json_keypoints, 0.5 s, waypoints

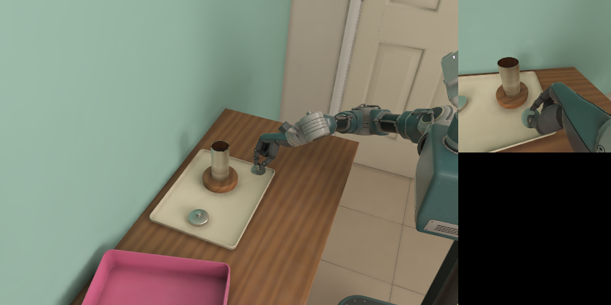R 545 -113 86, 30 40 -87, 80 -61 -1, 0, tips 15 35 124, 17 58 125, 6 44 69, -10 40 61, -21 40 55. Base. Camera 325 916 1002, 23 -73 -64, -95 -31 1
{"arm": {"points": [509.3, -160.7, 190.6, 536.7, -107.1, 86.3, 552.9, -119.4, 86.1], "thumb": [15.1, 35.3, 123.9], "index": [16.8, 57.6, 125.2], "middle": [6.5, 43.5, 69.1], "ring": [-9.7, 40.1, 61.0], "little": [-20.9, 39.9, 55.3]}, "base": [0.0, 0.0, 0.000]}

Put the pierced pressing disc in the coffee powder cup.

{"arm": {"points": [538.8, -152.9, 294.1, 566.1, -99.5, 189.7, 582.0, -111.6, 189.6], "thumb": [16.2, 44.9, 120.1], "index": [18.2, 46.7, 121.4], "middle": [6.5, 43.6, 63.7], "ring": [-9.7, 41.0, 57.1], "little": [-21.3, 41.3, 51.5]}, "base": [0.1, 0.2, 0.000]}
